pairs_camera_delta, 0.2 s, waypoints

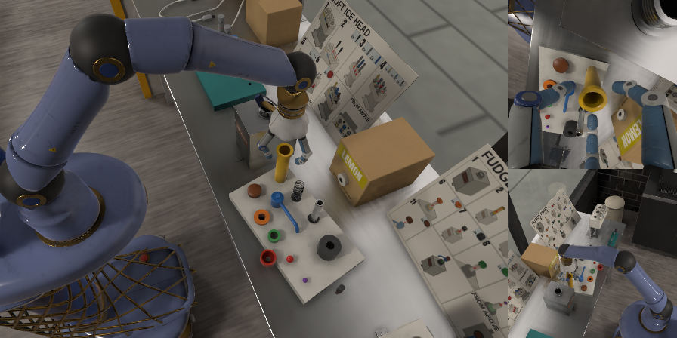R 78 -46 843, -1 54 84, 95 -25 17, 67, tips 0 -41 147, 36 21 147, -36 21 147. Camera 847, 1 -54 -84

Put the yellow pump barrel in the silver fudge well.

position x=+0 y=+0 z=+0 grip=-5 thumb thumb_x=+0 thumb_y=+4 thumb_z=+0 index index_x=-3 index_y=-2 index_z=+0 middle middle_x=+3 middle_y=-3 middle_z=+0
